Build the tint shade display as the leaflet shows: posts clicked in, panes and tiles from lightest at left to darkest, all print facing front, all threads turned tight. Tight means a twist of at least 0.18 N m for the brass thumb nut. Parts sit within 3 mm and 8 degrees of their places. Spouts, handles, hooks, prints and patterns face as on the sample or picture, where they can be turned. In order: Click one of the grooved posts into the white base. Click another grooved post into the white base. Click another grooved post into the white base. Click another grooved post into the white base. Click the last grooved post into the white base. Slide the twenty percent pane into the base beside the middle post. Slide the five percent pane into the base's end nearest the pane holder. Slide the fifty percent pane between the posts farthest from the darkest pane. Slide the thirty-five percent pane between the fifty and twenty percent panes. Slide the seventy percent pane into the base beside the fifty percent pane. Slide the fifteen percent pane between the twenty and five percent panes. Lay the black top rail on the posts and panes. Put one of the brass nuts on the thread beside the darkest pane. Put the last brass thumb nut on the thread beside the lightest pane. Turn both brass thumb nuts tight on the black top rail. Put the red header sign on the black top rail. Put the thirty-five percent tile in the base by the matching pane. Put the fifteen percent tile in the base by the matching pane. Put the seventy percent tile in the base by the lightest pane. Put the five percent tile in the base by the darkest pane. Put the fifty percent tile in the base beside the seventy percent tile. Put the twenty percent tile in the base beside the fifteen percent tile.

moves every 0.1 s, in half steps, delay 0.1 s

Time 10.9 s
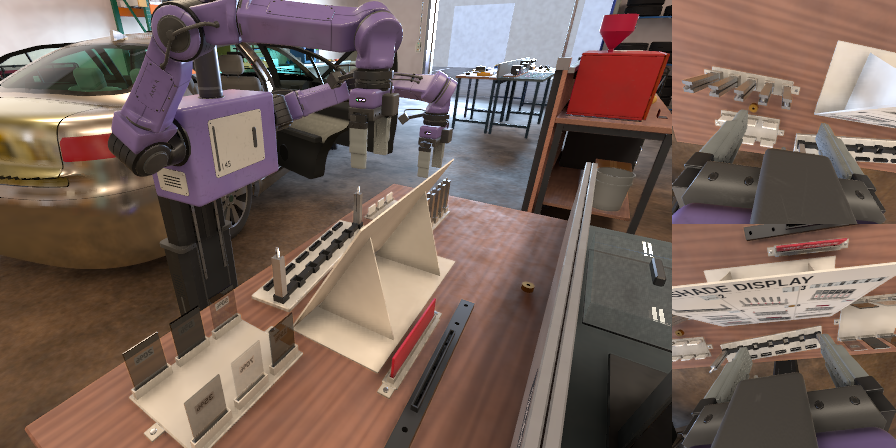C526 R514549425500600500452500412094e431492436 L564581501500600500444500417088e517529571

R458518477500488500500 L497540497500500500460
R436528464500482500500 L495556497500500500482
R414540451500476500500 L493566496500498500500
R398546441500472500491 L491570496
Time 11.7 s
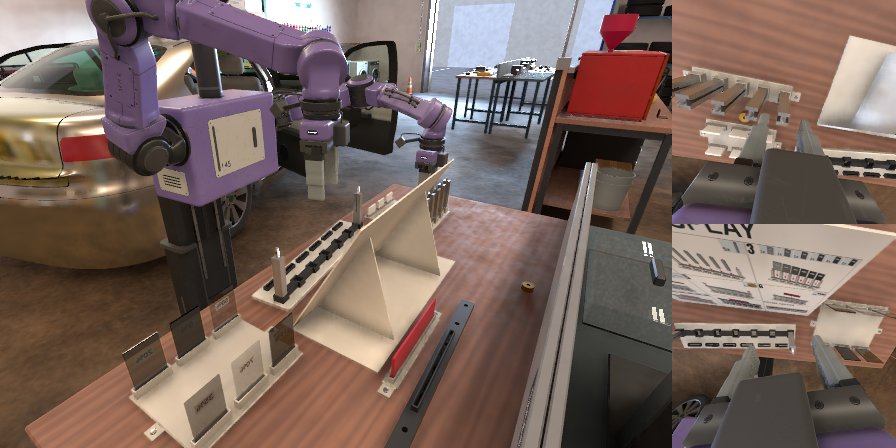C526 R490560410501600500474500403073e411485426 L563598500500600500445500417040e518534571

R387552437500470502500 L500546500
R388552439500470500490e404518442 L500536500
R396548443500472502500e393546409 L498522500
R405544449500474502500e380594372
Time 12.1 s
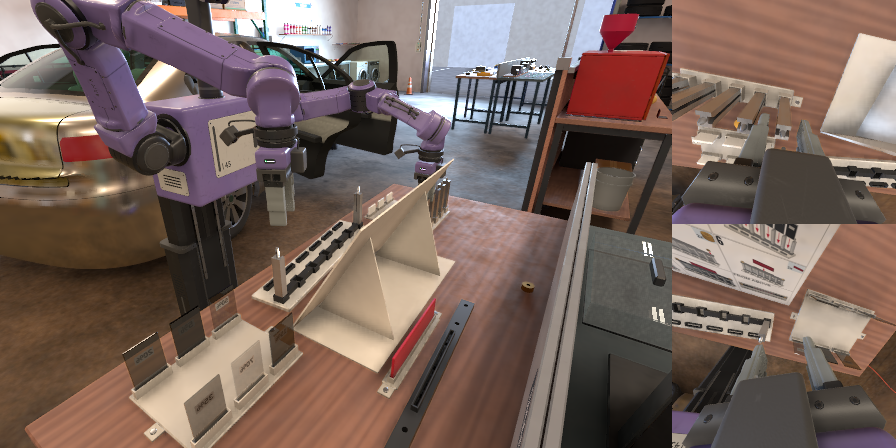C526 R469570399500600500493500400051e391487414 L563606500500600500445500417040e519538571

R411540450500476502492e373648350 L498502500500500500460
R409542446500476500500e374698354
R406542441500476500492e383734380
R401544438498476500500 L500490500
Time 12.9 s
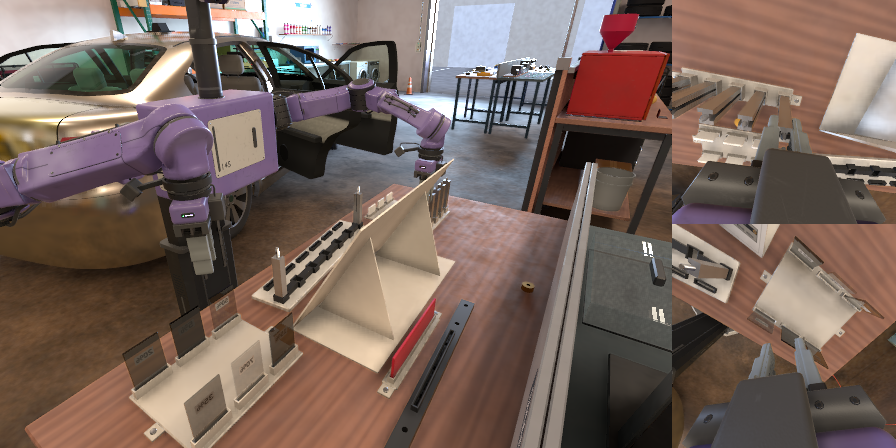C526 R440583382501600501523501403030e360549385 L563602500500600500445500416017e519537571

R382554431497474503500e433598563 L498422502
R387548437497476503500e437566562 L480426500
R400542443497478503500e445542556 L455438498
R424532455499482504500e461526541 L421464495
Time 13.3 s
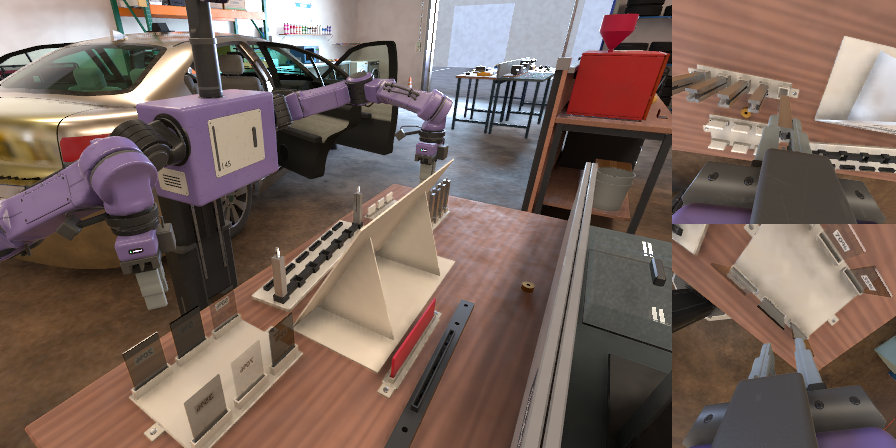C526 R422592371501600500537500407030e350570394 L561590500500600500445500417017e518532571

R447524470499488504500e474514527 L393488493500498500500
R469514483e486506515 L376504487500496500500
L368510477500494502500e492488517
R495502497 L371510462e497486493
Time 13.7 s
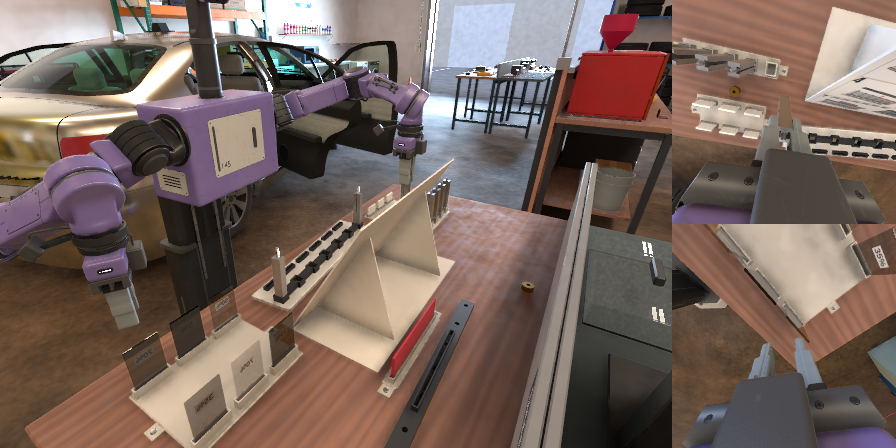C526 R414596366500600500544500410030e344574400 L545587498501600500446500416017e516529577

L375512444502496502500e501482466
L385510428e504478442
L392510415500496500500e504476423
L399510409e501478410
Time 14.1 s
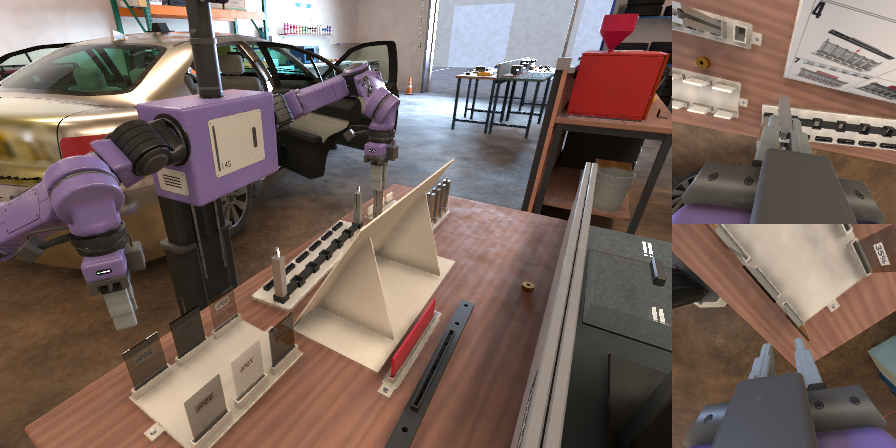C526 R413596366500600500544500410030e344574400 L525589489500600501448501415017e516526573

L402510405498496502500e496480403
L402508405e491484398
L402508405e486486395
L402510405500498500500e481488391
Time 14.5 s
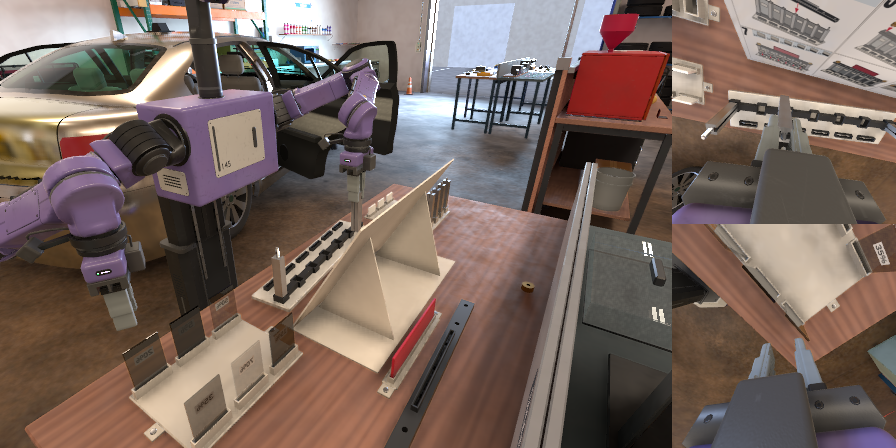C526 R413596366500600500544500410030e344574400 L506591471500600500450500414017e515521553

L404510404498496500500e473492388
L405512400e465498386
L407516398498496500500e459504387
L410518397e451510385
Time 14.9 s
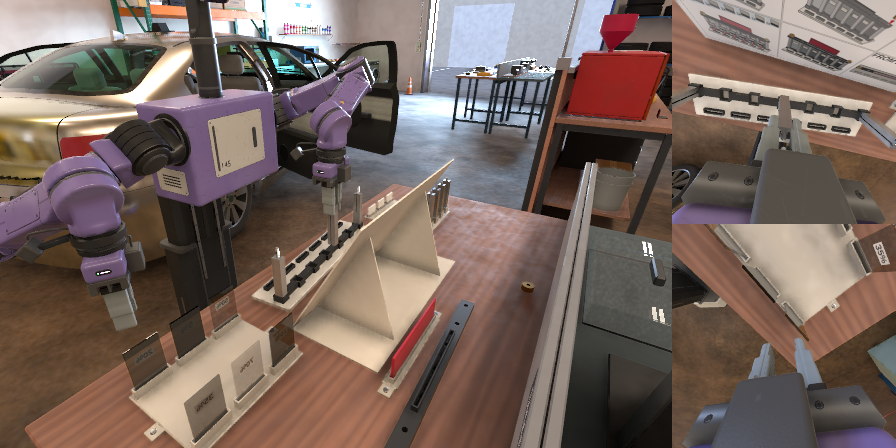C526 R413596366500600500544500410030e344574400 L493593457500600501451501413017e512520539

L412520397e446516390
L421520403498498502500e444520400
L431518413498496502500e445520414
L448514436e456518437
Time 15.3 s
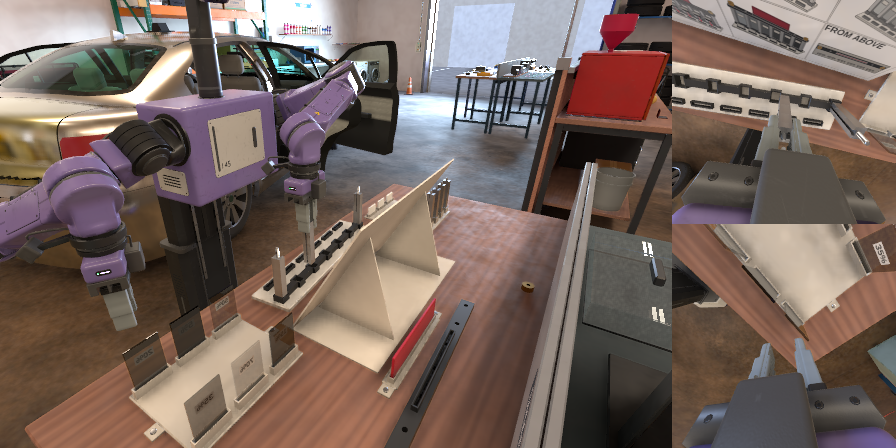C526 R413596366500600500544500410030e344574400 L478596439500600501453501412017e501523517

L467510456
L483506476498498500500
hold
L498500498
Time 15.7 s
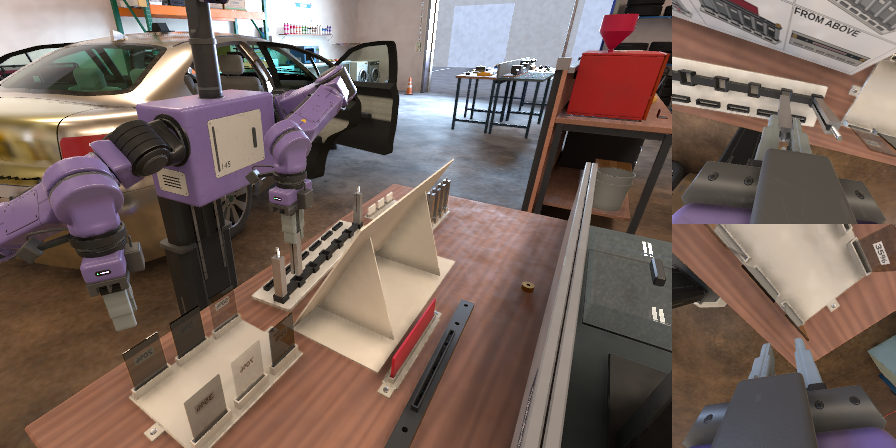C526 R413596366500600500544500410030e344574400 L473598433500600500454500411017e497525512

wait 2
L503502497
L505504495
L505508495
L503510497
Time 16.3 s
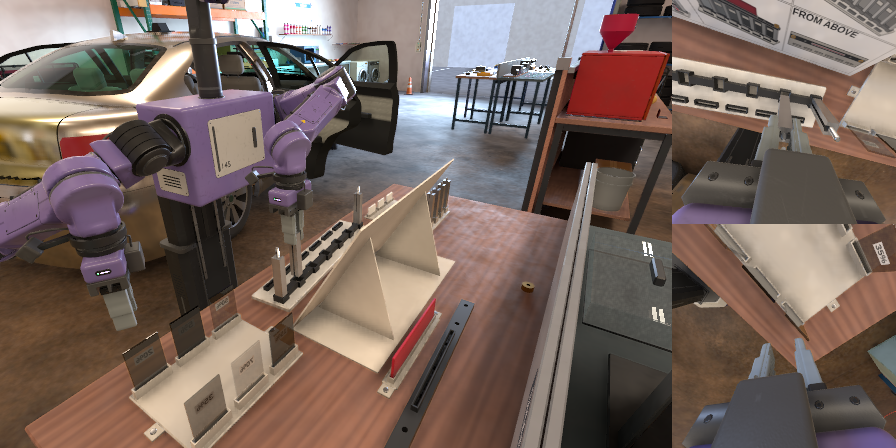C526 R413596366500600500544500410030e344574400 L474598432500600500454500411017e497525511

L500514498
L500516500
L500520500
L500524500
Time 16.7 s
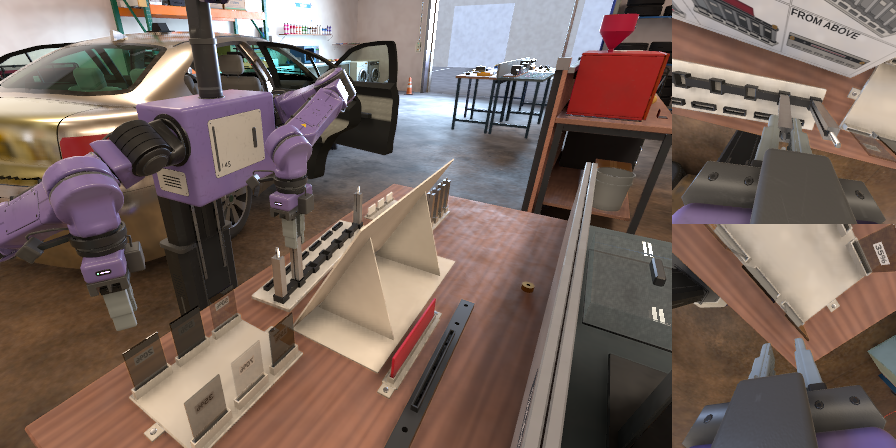C526 R413596366500600500544500410030e344574400 L474600432500600500454500411017e497526511

L500532500
L500536500e505522495
L500534500
L500532500
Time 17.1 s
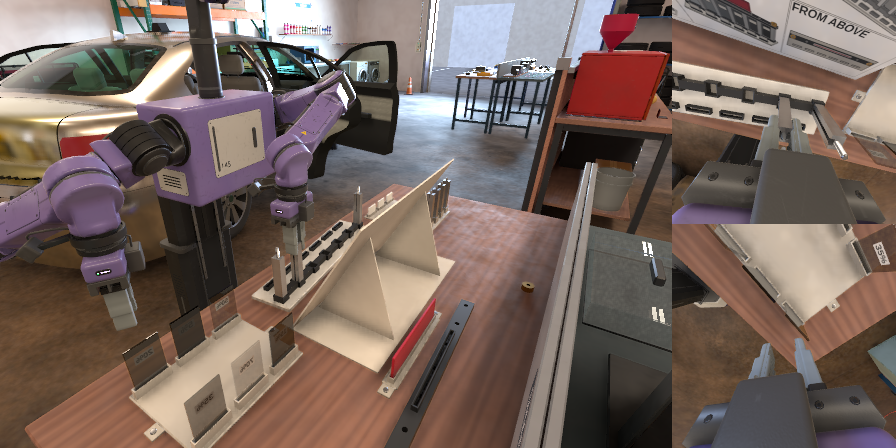C526 R413596366500600500544500410030e344574400 L474604432500600500454500411017e497528510

hold
hold
hold
hold
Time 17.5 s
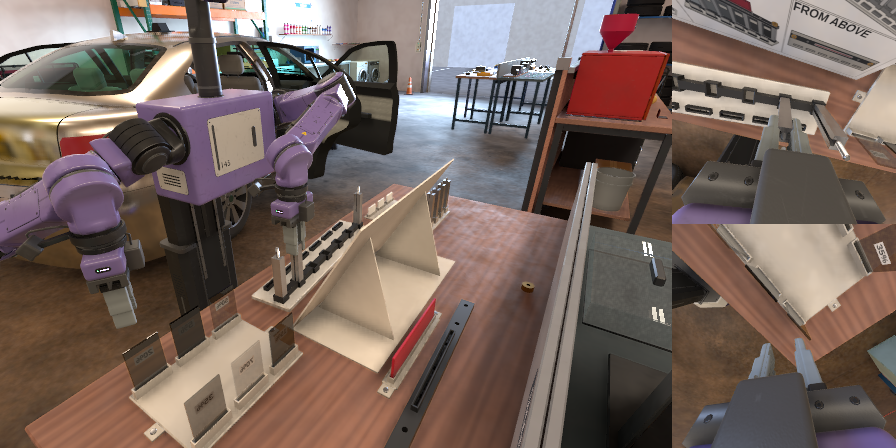C526 R413596366500600500544500410030e344574400 L474605432500600500454500411017e497529510

L500538498
L500544498
hold
hold
hold
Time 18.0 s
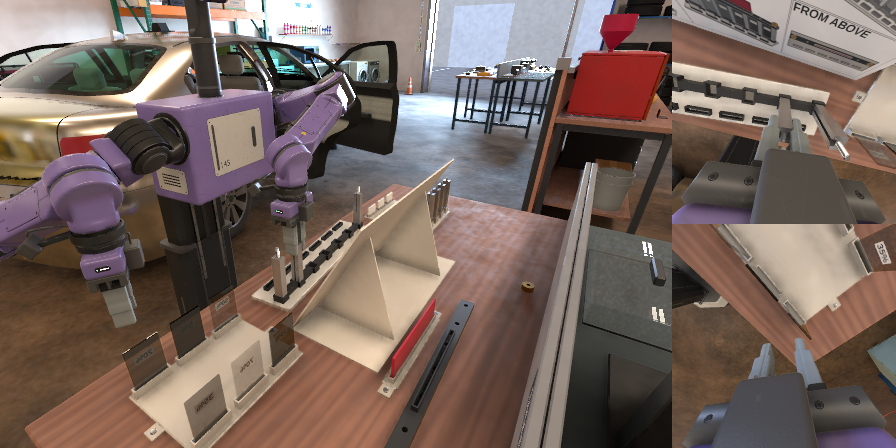C526 R413596367500600500544500410030e344574400 L474605432501600499454499411017e497529510

hold
L498542498
hold
L498536498
L498524498
L498512498
L498500498
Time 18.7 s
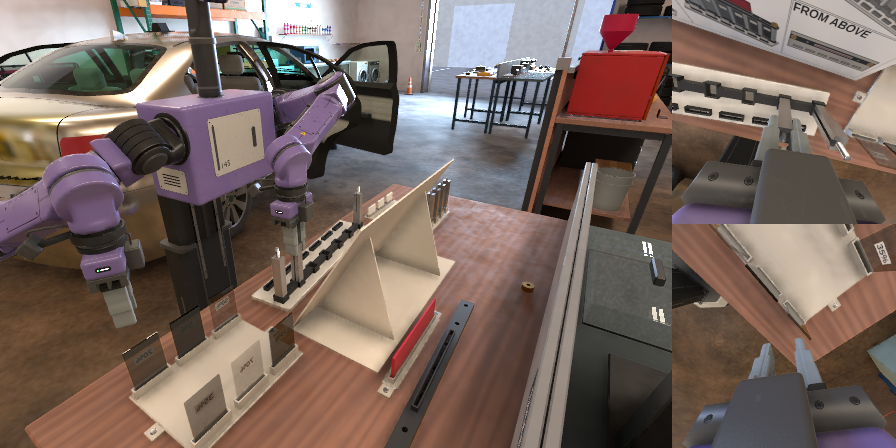C526 R413596366500600500544500410030e344574400 L474605432501600499454500411017e497528510

L498494498
L498492498e502504500
Le502506498
hold
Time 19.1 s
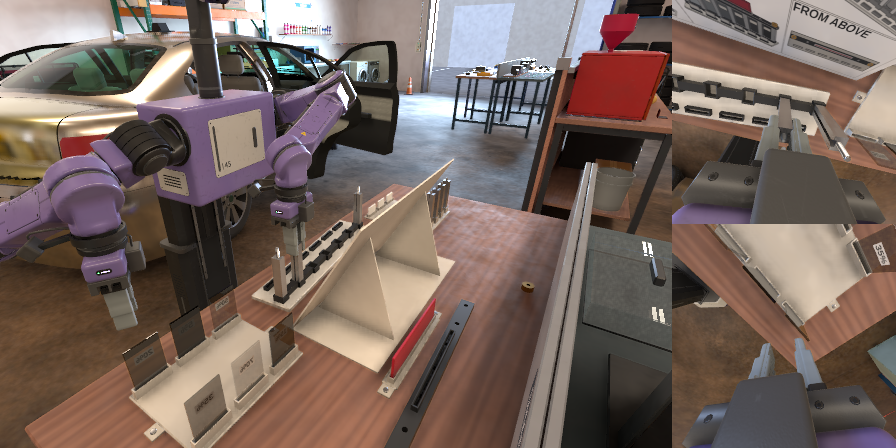C526 R414596366500600500544500410030e344574400 L474605432501600499454500411017e497528510

hold
hold
L498492498502500502523
hold
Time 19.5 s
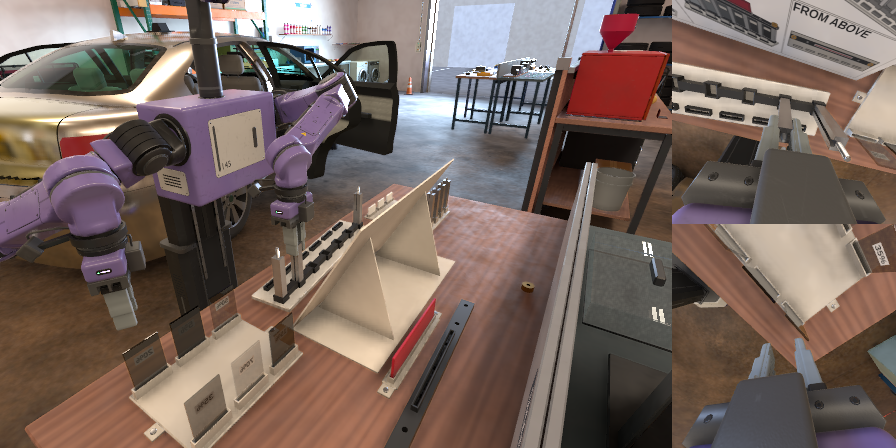C526 R414596366500600500544500410030e344574400 L474605432501600499454500411017e497528510

hold
L500500502
L500500502
L502490502
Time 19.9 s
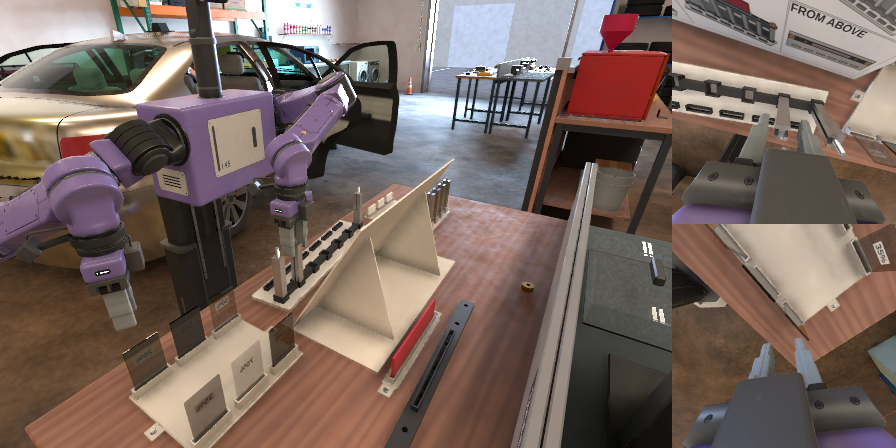C526 R413596366500600500544500410030e344574400 L474604432500600500454500411040e497528510

L500476500
L500448500
L503426503
L528420522e513462534
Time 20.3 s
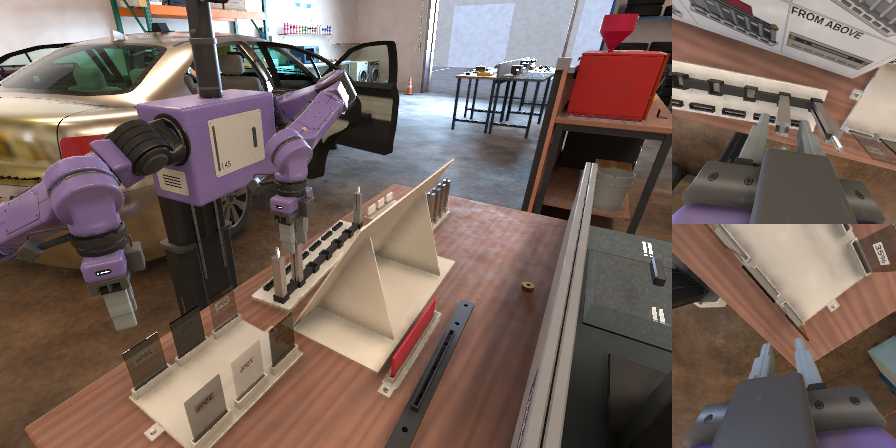C526 R413596366500600500544500410030e344574400 L474601432500600500454500411040e497526510

L556430545500502500500e535468557
L586456568500504500500e554480579
L601476581e560488591
L610492587500504500500e561498597
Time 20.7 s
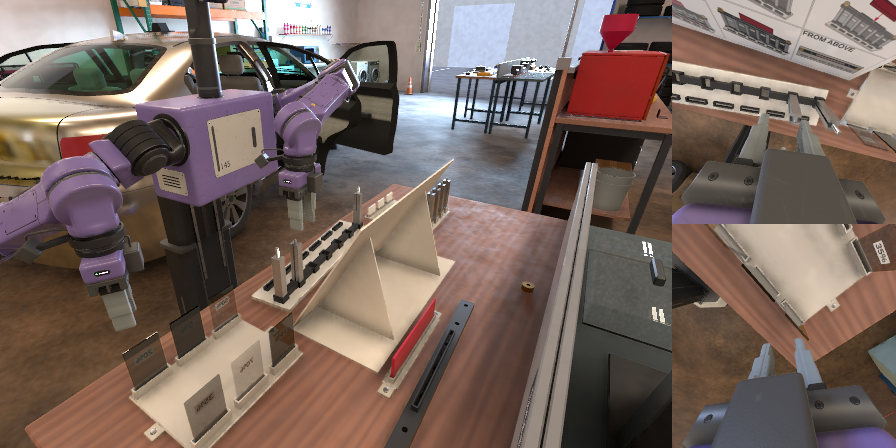C526 R413596366500600500544500410030e344574400 L483588439500600499453500412040e504520522

L612500590502504500500e556506598
L610502589502504500500e549510596
L610502589502504500500e542512597
L610502589e535514595
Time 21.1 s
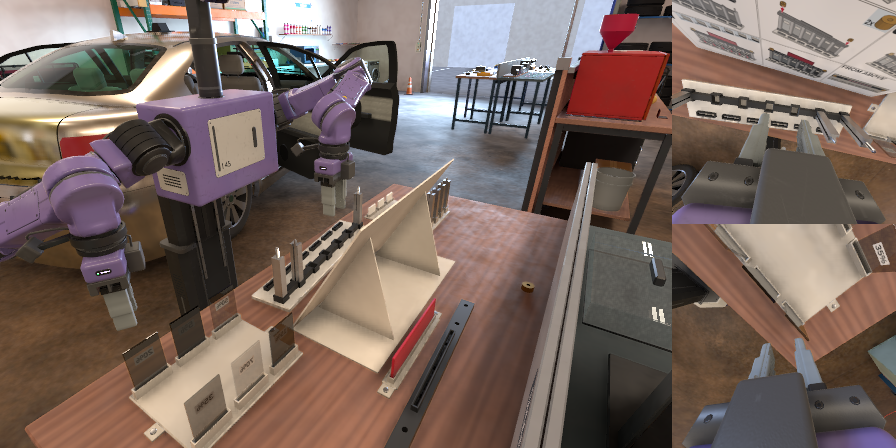C526 R413596366500600500544500410030e344574400 L501588454500600499451499413040e512521539

L612502590502504500500e529518592
L612502590e524520589
L612500588e518520586
L612500590500502498500e513520583
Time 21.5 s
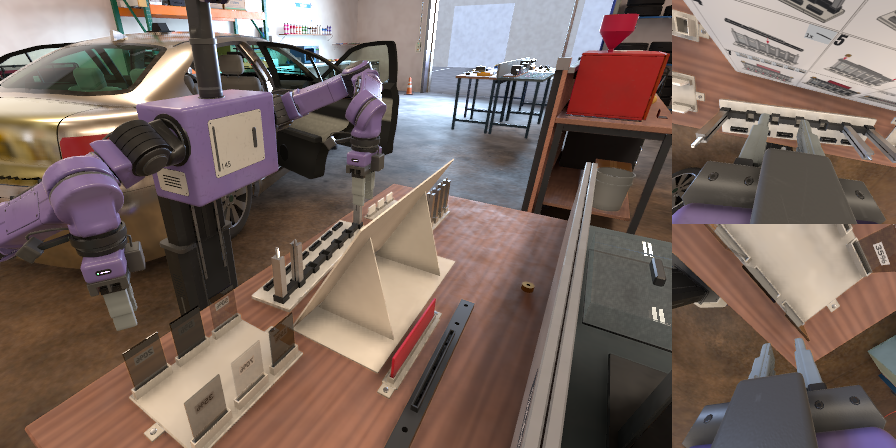C526 R413596366500600500544500410030e344574400 L517588467499600500449499414040e516524550

L610502589500502498500e510522578
L610504589500504498500e507526571
L610504587502506500500e503524562
L610508587e503528552
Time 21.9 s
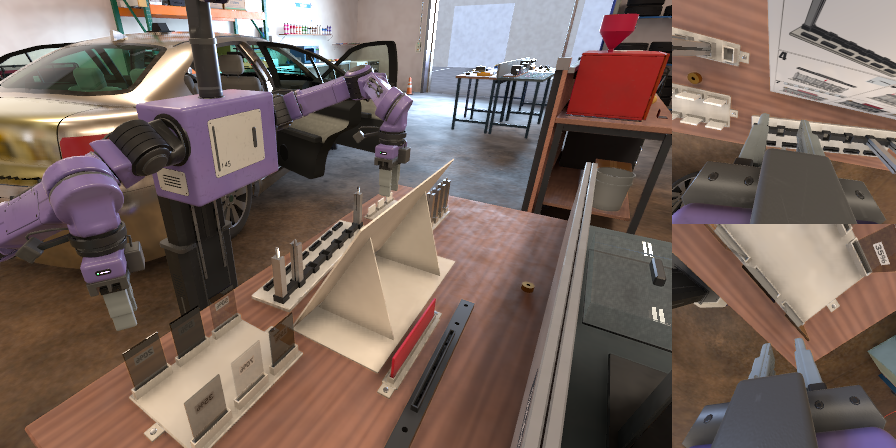C526 R413596366500600500544500410030e344574400 L537588483500600499448500415040e518528567

L610512587502504500500
L608520589
L606526586500502498500
L597530580500504498500
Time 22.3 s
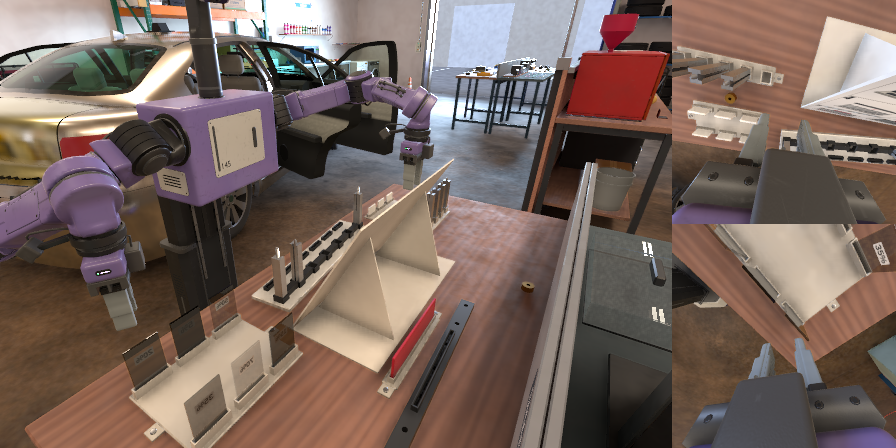C526 R413596366500600500544500410030e344574400 L555590498499600500446500416040e517532574

L585528570e502530521
L565524551
L544518532
L523510515
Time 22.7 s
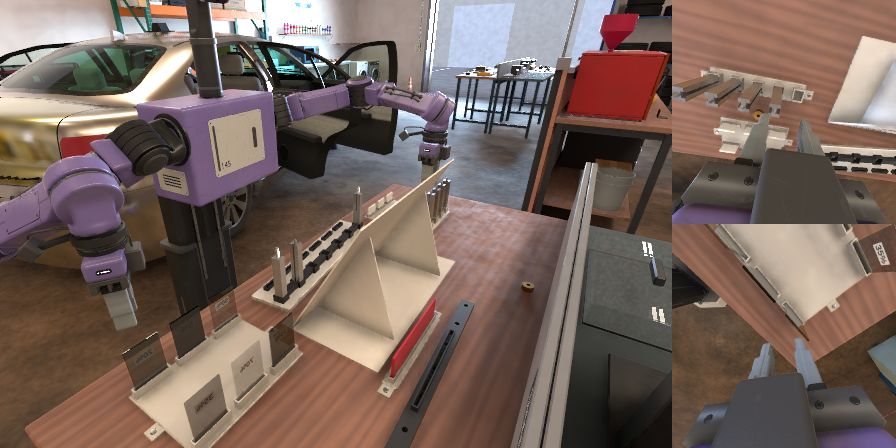C526 R413596366500600500544500410030e344574400 L568595509500600500444500417040e518537576

hold
hold
L500500500
hold
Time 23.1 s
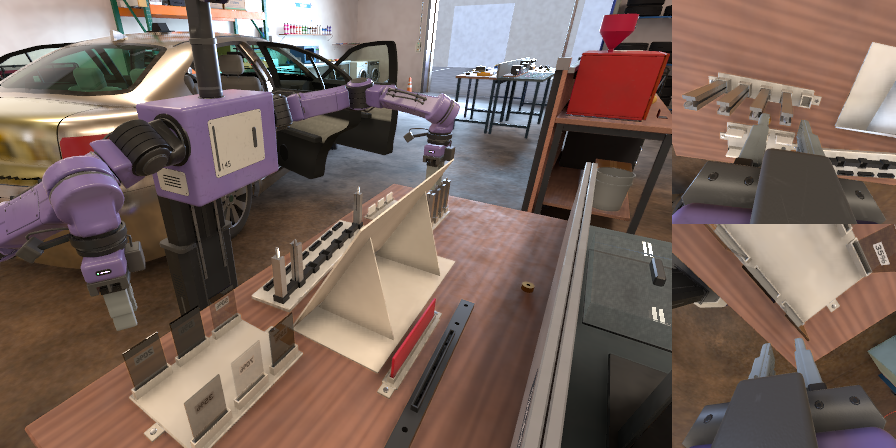C526 R413596366500600500544500410030e344574400 L570596511500600500444500417040e518537576

hold
L498510500
L497522497
L495540497
L495550497
L496552499
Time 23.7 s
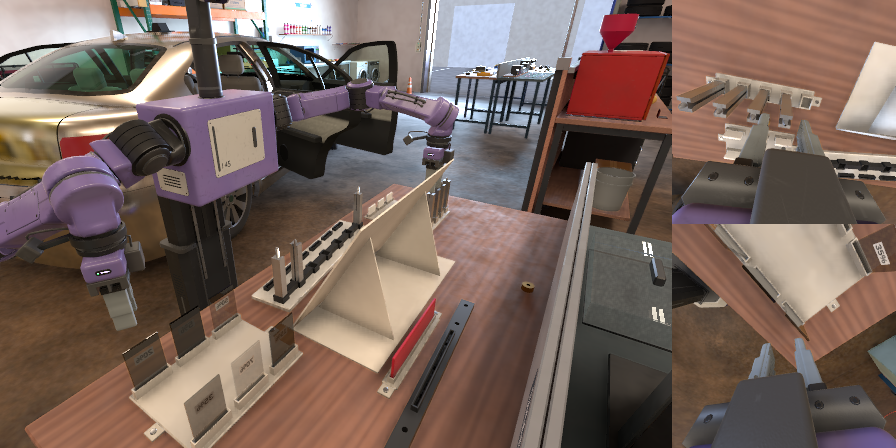C526 R413596366500600500544500410030e344574400 L570599510500600500444500417040e518539576

L498542500
L498526500
hold
hold
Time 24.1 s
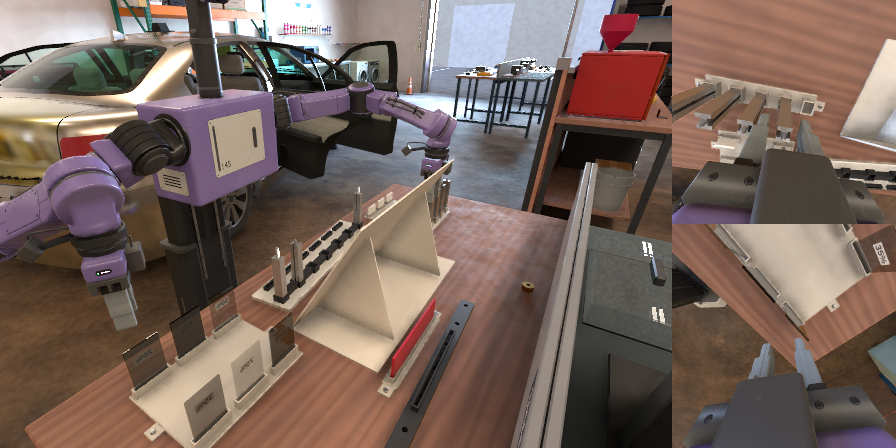C526 R413596366500600500544500410030e344574400 L570606510500600500444500417040e518540576

hold
L500500500500500500460
hold
hold
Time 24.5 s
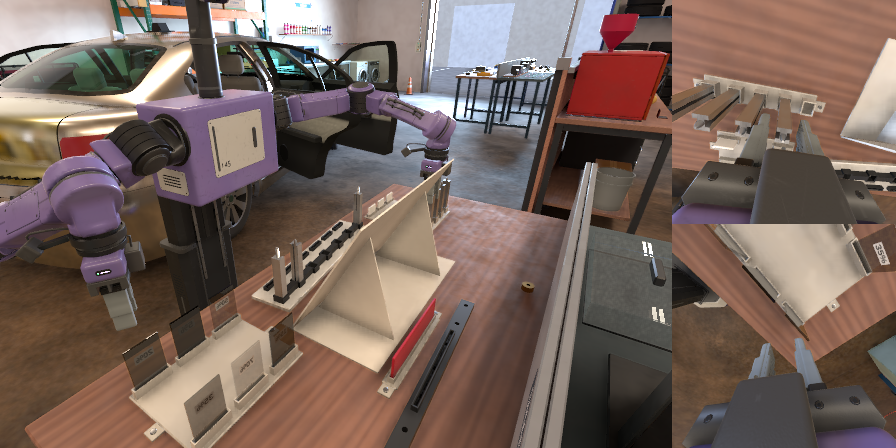C526 R413596366500600500544500410030e344574400 L569606510500600500444500417017e518540576

hold
L500498502
L500490502
L500476500
L500456500e497488503
L500440498e498484500
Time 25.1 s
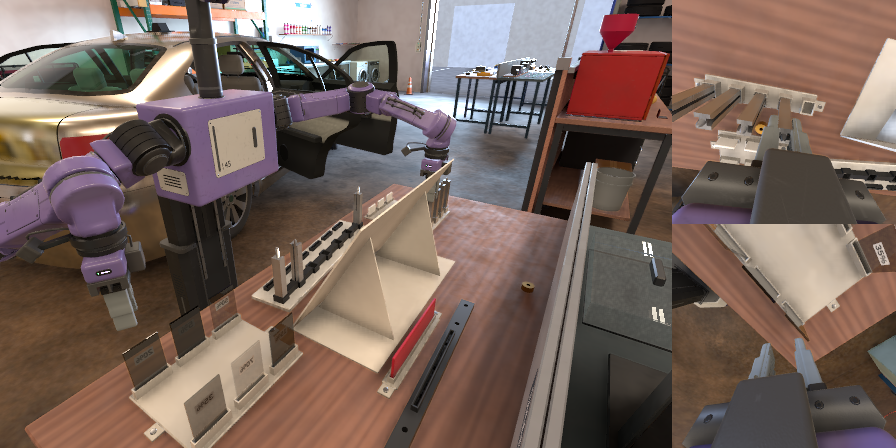C526 R413596366500600500544500410030e344574400 L569605510500600500444500417017e518540576

L500426498
L494420499
L473428494
L445444488500498500500
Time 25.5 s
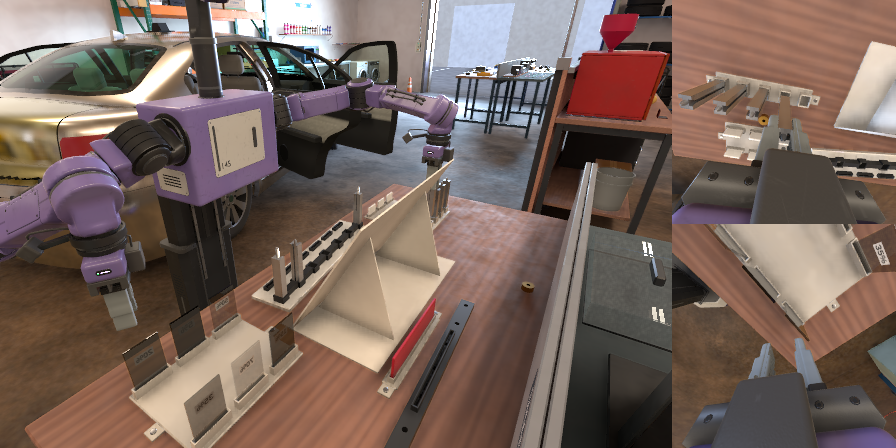C526 R413596366500600500544500410030e344574400 L569593510500600500444500417017e517535577

L412472479
L387492472500496502500e490488527
L374508460e492490517
L372512450500496502500e498492502
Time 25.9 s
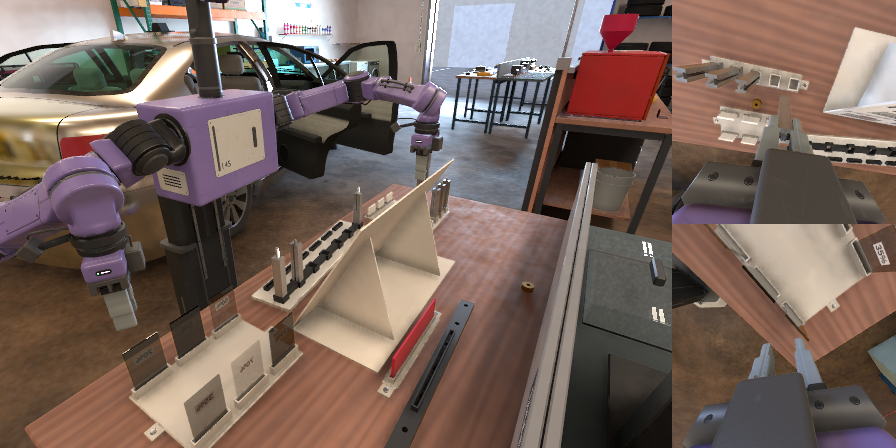C526 R413596366500600500544500410030e344574400 L555588506501600500446500416017e516532581

L374512438e502488480
L379512427500496502500
L382512419500496502500
L388512414500496500500e507478430
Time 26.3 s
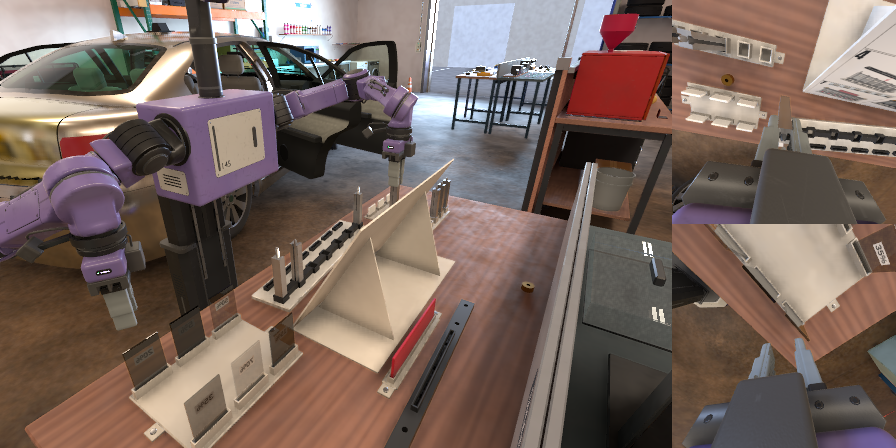C526 R413596366500600500544500410030e344574400 L535590496500600500447500415017e516529576

L390510413500496500500e505478421
L390510411e502482415
L390510411500496502500e498480407
L391510409498496502500e493482402
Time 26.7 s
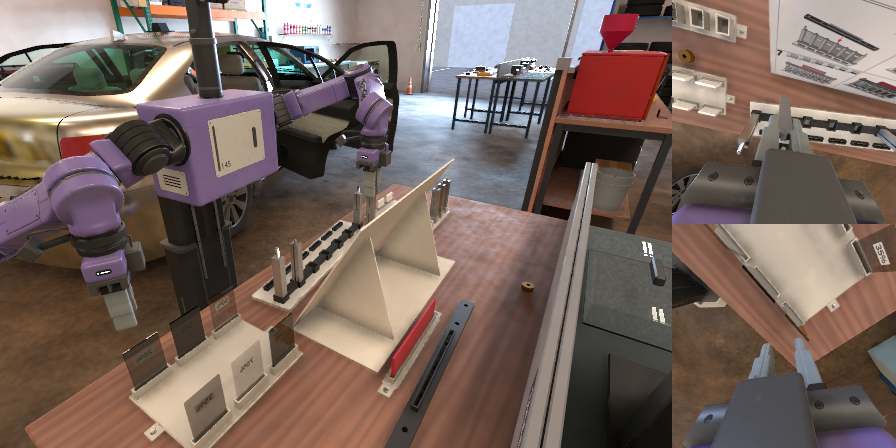C526 R413596366500600500544500410030e344574400 L519591483500600501449501414017e517526566

L393512409498494502500e488484397
L393514409e480488393
L395518410500496500500e475494390
L397520408e467498388
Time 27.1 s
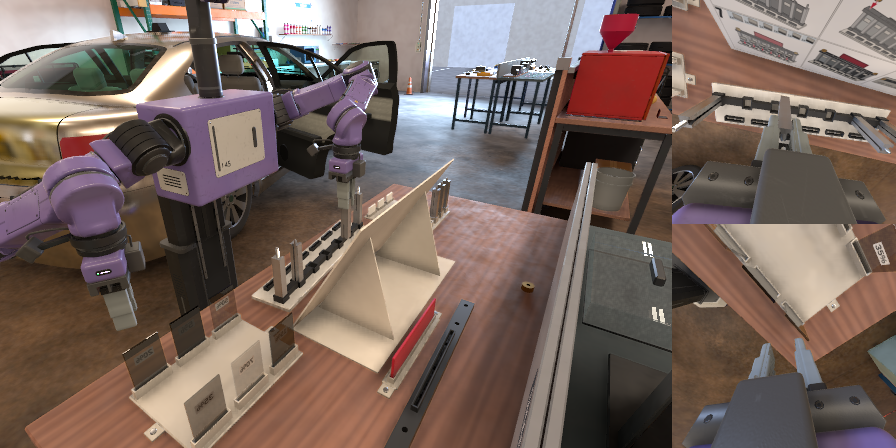C526 R413596366500600500544500410030e344574400 L502593468500600500451500413017e515523549

L406520414498498500500e465504396
L418518423498498500500e464506410
L439516442498496500500
L459512461
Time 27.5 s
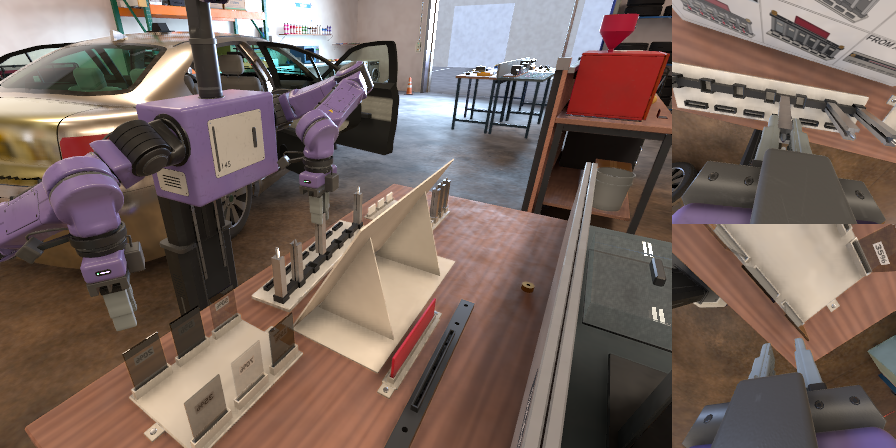C526 R413596365500600500544500410030e344574400 L486597453500600501453501412017e510523531

L478506479
L491502492
hold
hold
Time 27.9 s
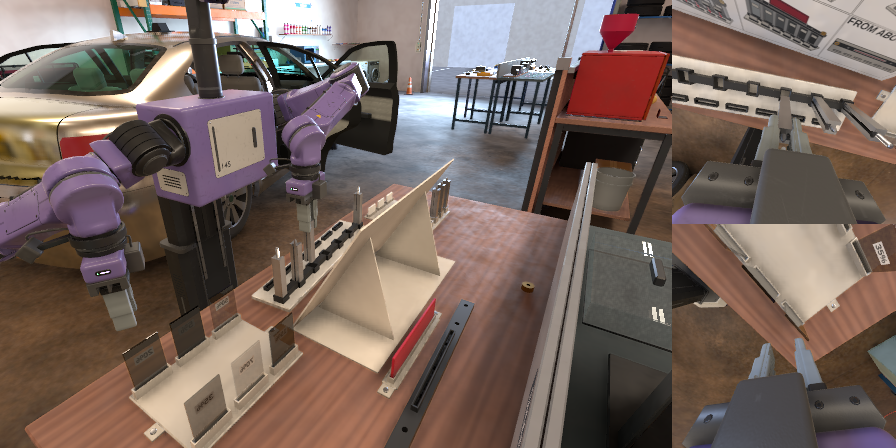C526 R413596366500600500544500410030e344574400 L480598448500600500454500411017e507523525

L507502497498500502500
L511504496
L513506497
L509510498
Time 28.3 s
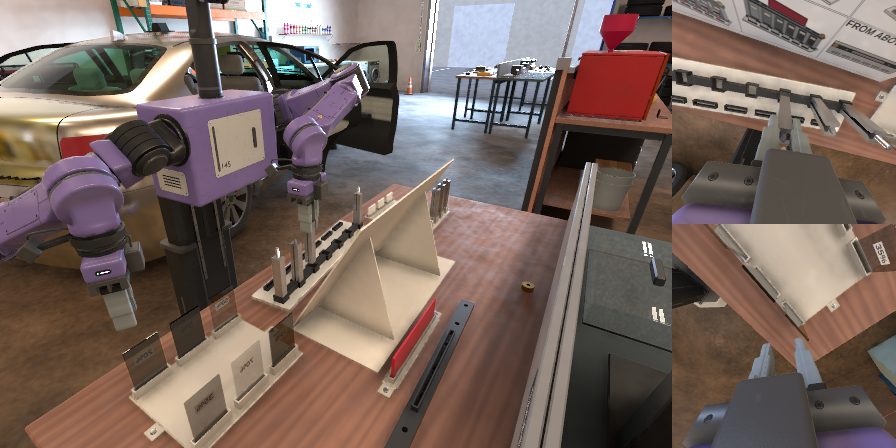C526 R413596366500600500544500410030e344574400 L481599448500600499454499411017e507524525

L504512499
L500516500
L500520500
L500526502
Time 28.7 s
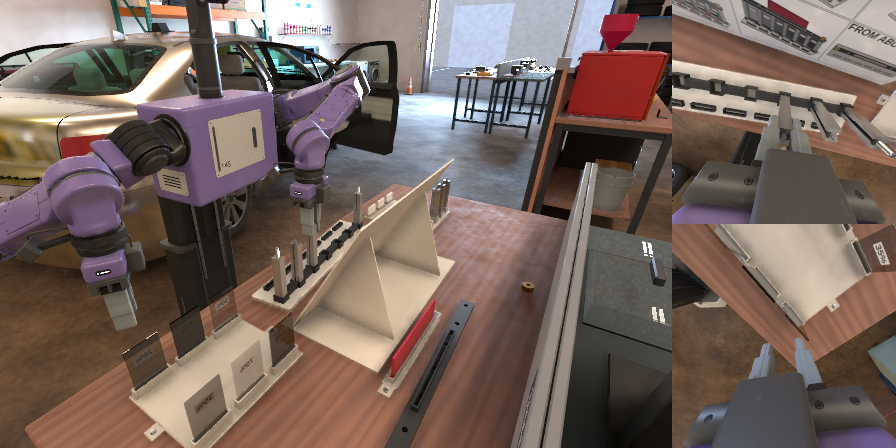C526 R413596366500600500544500410030e344574400 L482601447500600499454499411017e508525525

L500530500e505520495
L500534500e506524493
L500538500
L500542502
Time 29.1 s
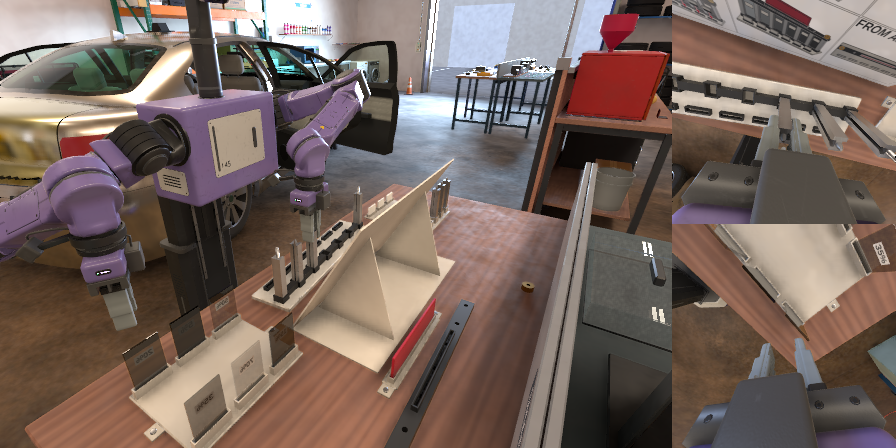C526 R413596366500600500544500410030e344574400 L482605447500600500454500411017e508527524

L500544502
L500540502
L500520502
L500498502
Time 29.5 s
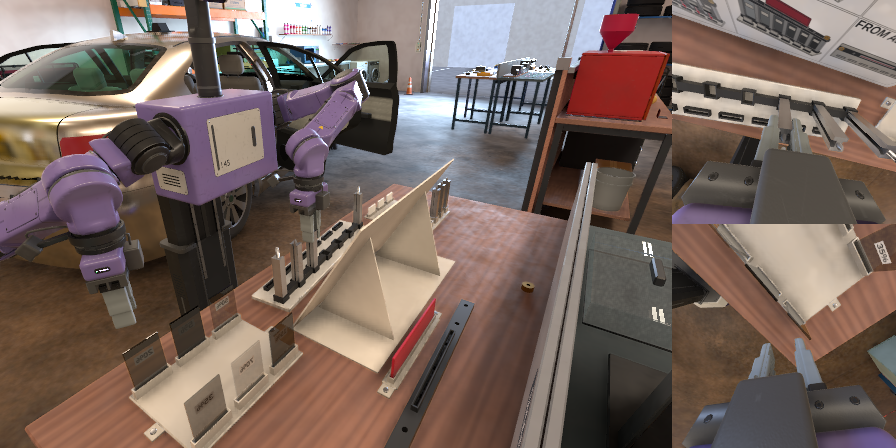C526 R413596366500600500544500410030e344574400 L482605447501600498454499411017e508528524

L500492500e500498502
L498492500504500501500e498500498
hold
hold
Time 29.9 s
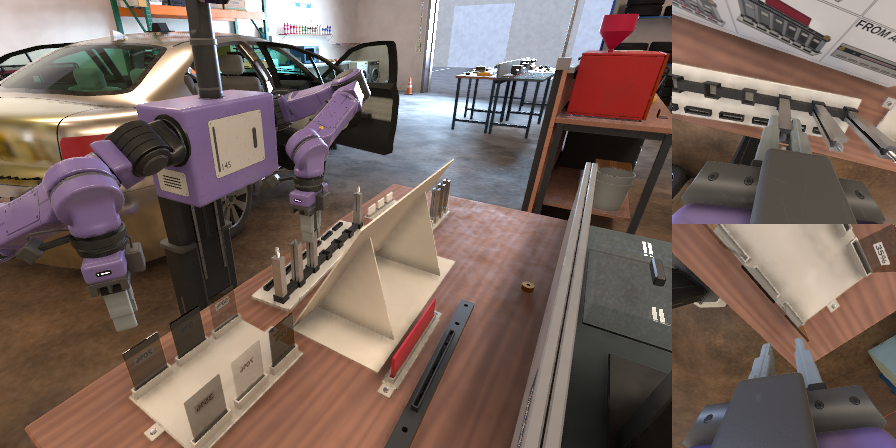C526 R414596366500600500544500410030e344574400 L482605447501600499454500411017e508527524

hold
hold
L498492500502500502523
hold
hold
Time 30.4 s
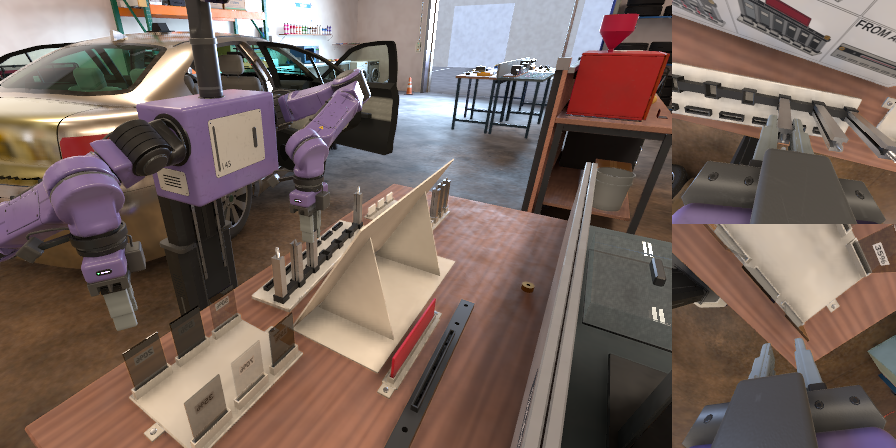C526 R414596366500600500544500410030e344574400 L482604447500600499454500411035e508527524

hold
L502500502
L500490502
L500476502
